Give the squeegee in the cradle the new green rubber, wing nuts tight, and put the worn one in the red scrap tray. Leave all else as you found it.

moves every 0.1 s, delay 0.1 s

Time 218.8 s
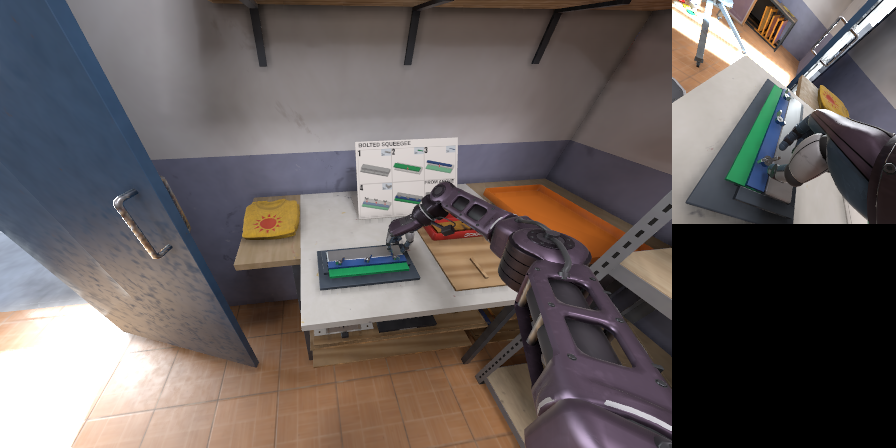C539 R545618368500600500400500506012t513522605i513557605m505537562r492534555l482533550e575563305

R499507499500497499500t500503499i500497499
R499513498501496499500t501508498i501492498m500500499r500500499
R499516498501496500500t500503499i500497499m499500500r500499500
R500513499500502500500t501506499i501494499m500500499r500500499l501500499
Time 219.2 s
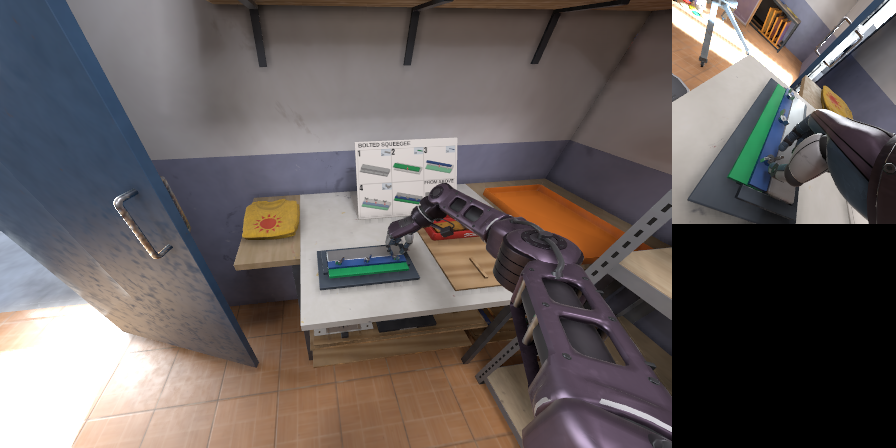C539 R545621368501600500400501503008t513525604i513554605m505536562r492534555l482533550e574565306

R500508499500518500500t501510497i502491497m500500497r500500497l501500498e519498489
R499503499500536499500t501512496i502489496e537487479
R501500498501548499500t500504499i500496499m500500497l500500498
R501501498501550500500t501500500i499499500m500500497r500500498l500500498
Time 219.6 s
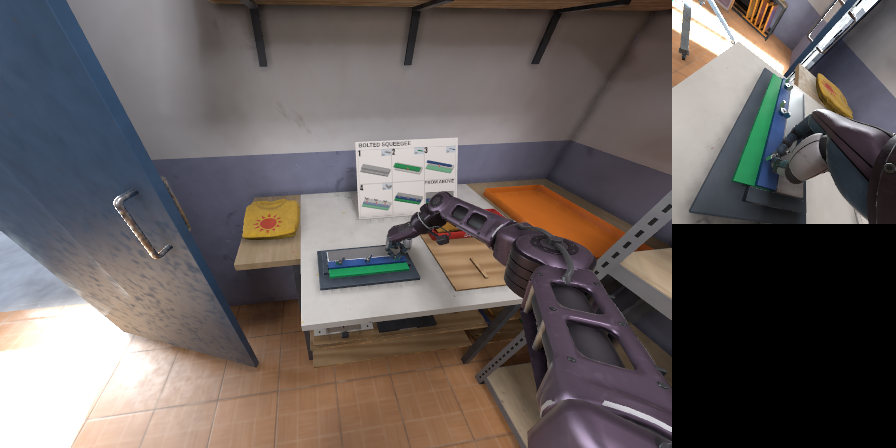C539 R545624368501600500403501523000t513531602i514549603m505537560r492534553l482533548e580564303

R500501499501545501500
R500501499501539501500t501499501i500496499l500501499
R500501498500536501500t501501500i501494498m500500499r499501499l500501499
R500502498500534501500t502503500i501493498m500501499r499501499l500501499
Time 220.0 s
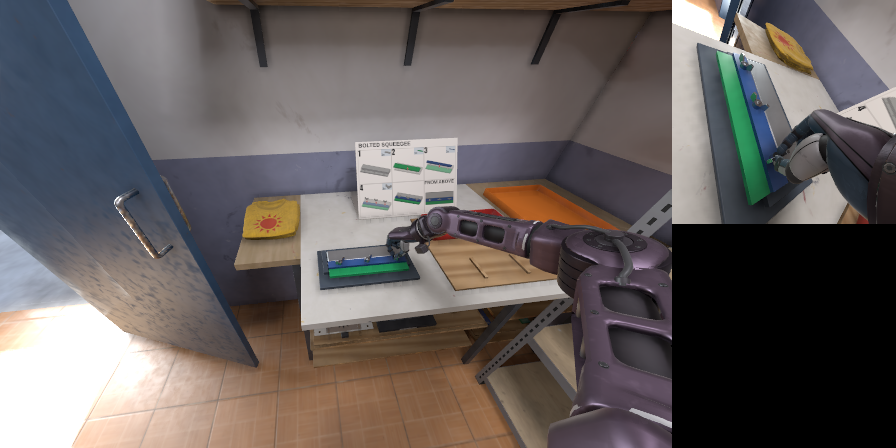C539 R545624369501600500433501574000t512533602i514549604m505537557r492534551l482534546e588556297

R500502498500533501500t502504499i501492497m500501498r500501498l500500499e499491500
R500502498500534500500t503505499i501491497l500500498
R501502499500540500500t503503499i500493498m500500498r500501498
R501502499501544500500t503500500i500496499m500500498
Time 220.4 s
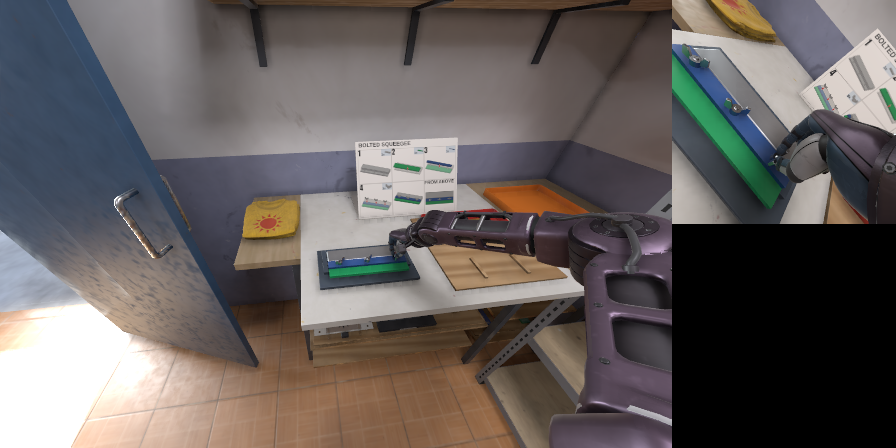C539 R545624368500600500472501596000t510534602i514549604m505538555r492535549l482534545e587551297

R501501499501542500500t504498501i500498500
R501501498501536499500t504497502i499500500m500500501
R501501498500531499500t505496502i499501500r500500501l500500501
R501502498500530499500t505495502i498503500m500499503r500499502l501500502
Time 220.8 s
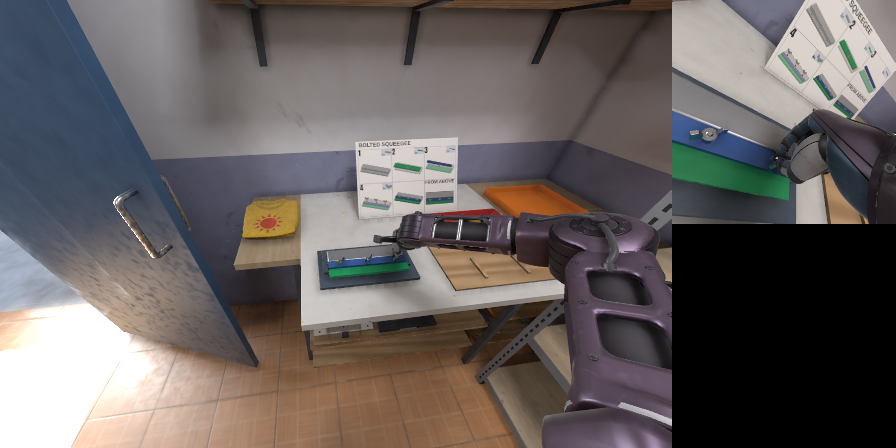C539 R544624368500600500524500597000t507533602i515548604m505538554r492536548l482534544e583553301

R502502497500530500500t506494502m500499503r500499503l501499503e479499513
R502501497500530500500i498504501m500499503r500499503
R502501497500530499500t508493503m500500503l500499502e476498513
R501501496500528499500r500500502e475497513
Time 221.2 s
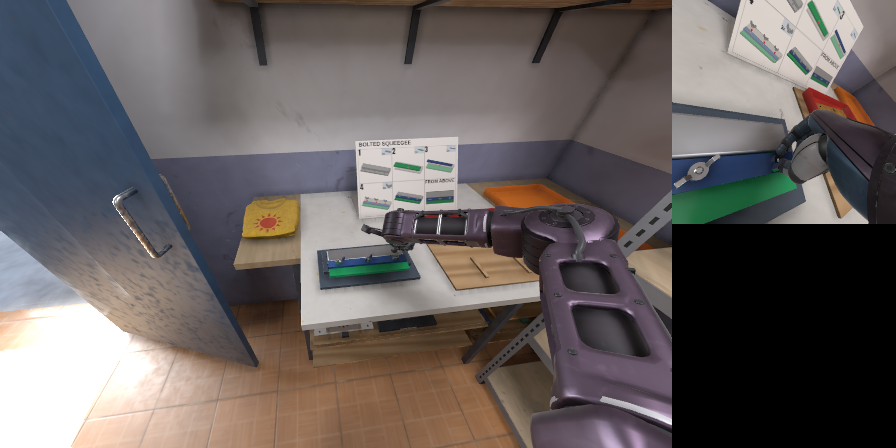C539 R544623369499600501558500581000t505534601i515548603m505536557r492535551l482534546e576552305

R501501496500519499500m500500502l500500501e483496508
Rl500500501
hold
R501501495499502499500m500500501r500499501
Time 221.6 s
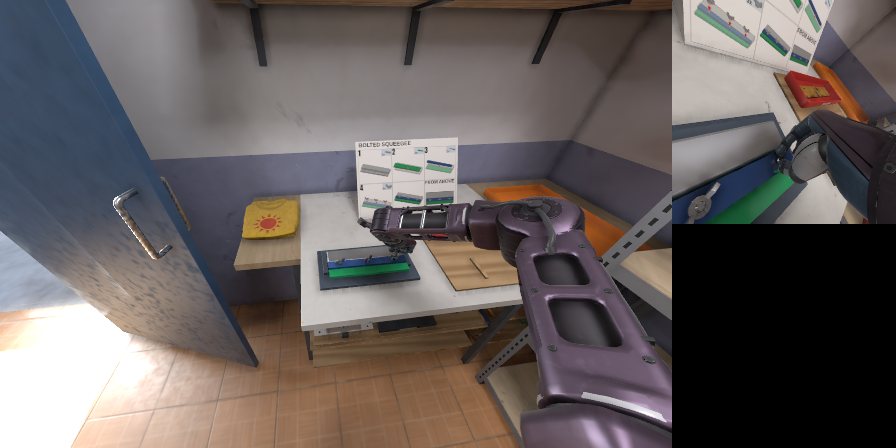C539 R545624369500600501577500564000t503534601i515547604m505536560r492535553l482533548e570552308

hold
Rl500500501
R501501496500495499500t509492503
R501501496500475499500t509486504i498511502m500500501r500500501
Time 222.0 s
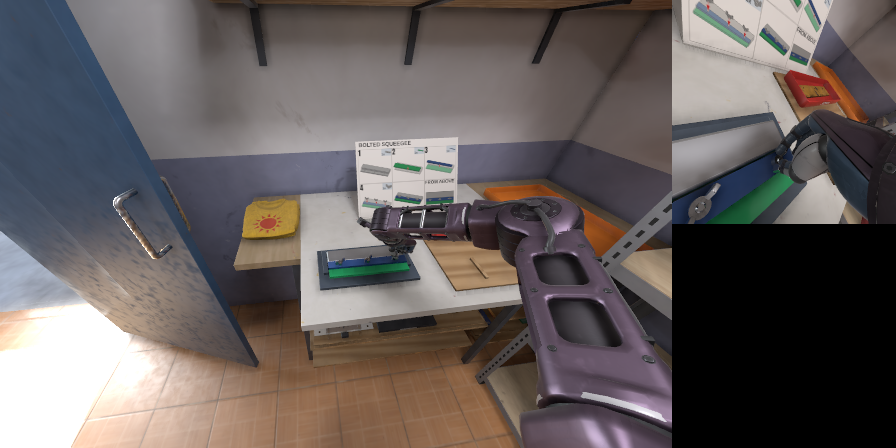C539 R545624368500600501577500564000t503534601i515547604m505536561r492534554l482533549e570551308

R501500496499456499500t509478504i498520502l501500501
R501498496499448499500t508474503i498524502m500500502r500500502
R499494497499450500500t506474502i498519500r500500501l500500501
R498486499500456500500t502488499i500508499
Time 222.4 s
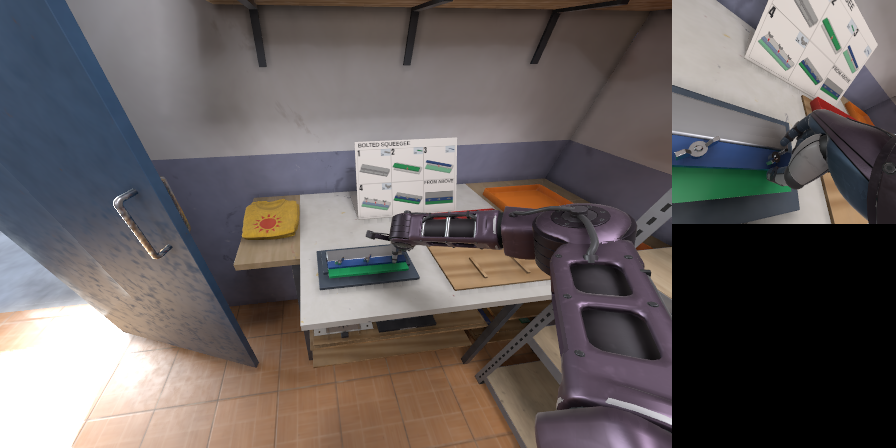C539 R545624368501600500532500595026t512513605i513568606m505536562r492534555l482533550e579551303

R499479498501464500500t500496500
R499474493501478500500
R499473484
R498472473500498500500t500501500
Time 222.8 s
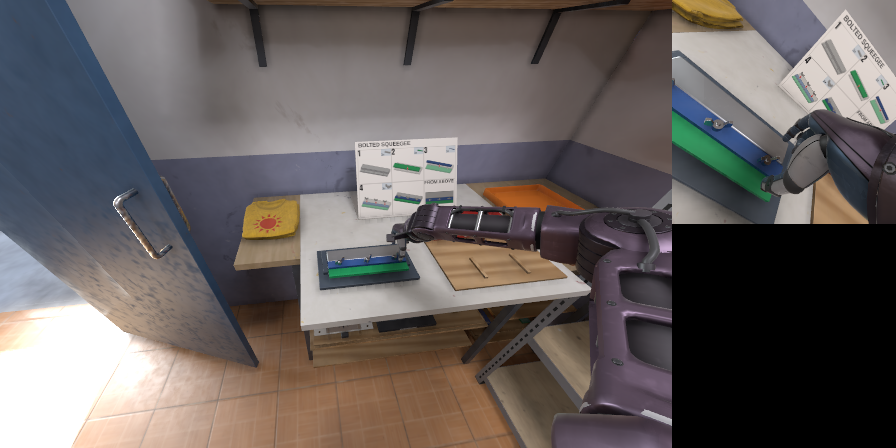C539 R545616367501600500491500600036t513506605i513573605m505536563r492534555l482533550e588548296

R498472463500499500500
R498474457
R498479457499499500500
R498485464499499500500e515496480
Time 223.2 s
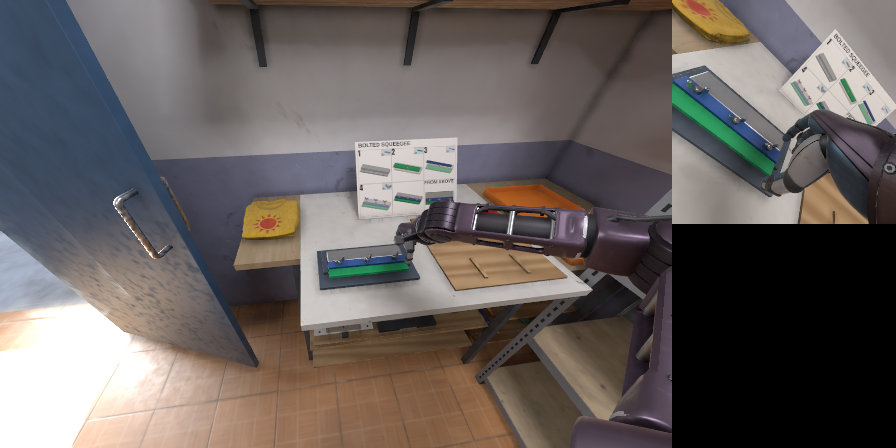C539 R544606353501600501489499599035t513507605i513573605m505536563r492534555l482533550e596545288

R498490474
R498495486499499500500
hold
hold
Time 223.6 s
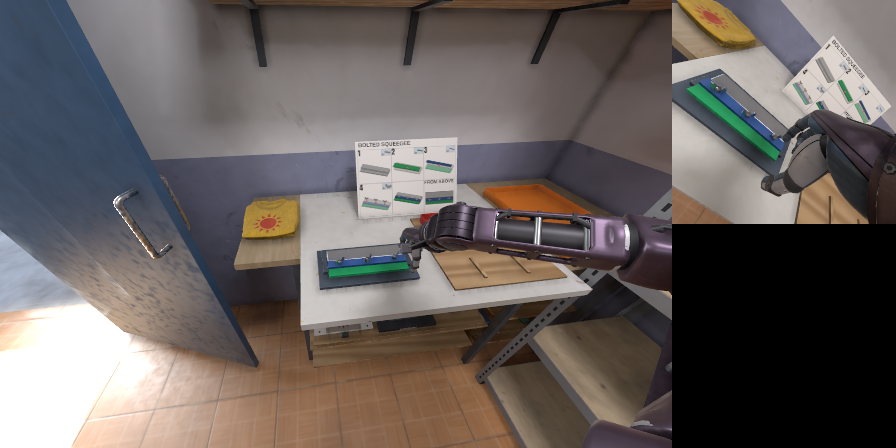C539 R544602344501600500488500599035t513507605i513573605m505536563r492534555l482533550e600543282

hold
hold
hold
hold
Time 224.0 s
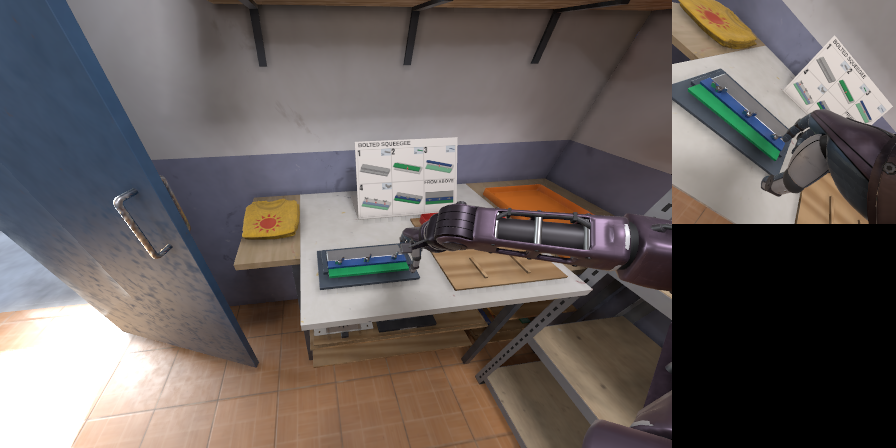C539 R544602344501600500488500599035t513507605i513573605m505536563r492534555l482533550e600543282

hold
hold
hold
hold
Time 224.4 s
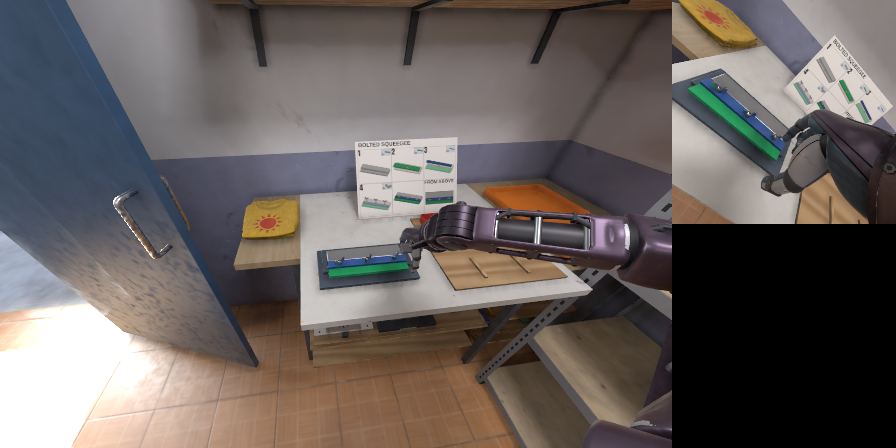C539 R544602344501600500488500599035t513507605i513573605m505536563r492534555l482533550e600543282

done
